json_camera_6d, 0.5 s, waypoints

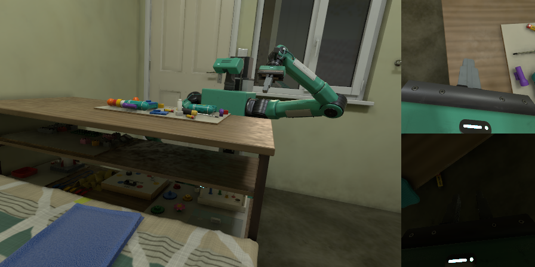R -179 485 1372, -28 96 -2, -77 -21 60, 30. L 283 -192 952, -39 85 -36, -85 -18 50, 0. Camera 921, 8 -97 -23
{"right": {"position": [-0.179, 0.485, 1.372], "rotation": [-0.572, -0.187, -0.799, -0.771, -0.208, 0.601], "gripper": 0.030}, "left": {"position": [0.283, -0.192, 0.952], "rotation": [-0.356, -0.498, -0.791, -0.849, -0.182, 0.497], "gripper": 0.000}}

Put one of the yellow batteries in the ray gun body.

{"right": {"position": [-0.121, 0.543, 1.318], "rotation": [-0.574, -0.194, -0.796, -0.769, -0.205, 0.605], "gripper": 0.030}, "left": {"position": [0.283, -0.192, 0.952], "rotation": [-0.357, -0.498, -0.790, -0.849, -0.181, 0.497], "gripper": 0.000}}
